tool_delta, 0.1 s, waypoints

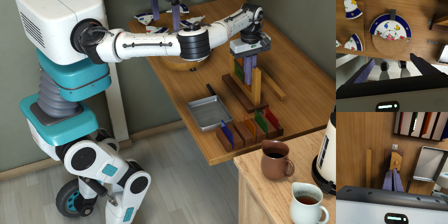R 194 1044 1439, 0 100 0, -95 0 -32, 3. L -90 948 1716, 0 100 0, 57 0 -82, 128. Base. Camera 1131, -6 63 78, 100 9 0

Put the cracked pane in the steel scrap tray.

R500500481500500499497 L500500500 B500500500
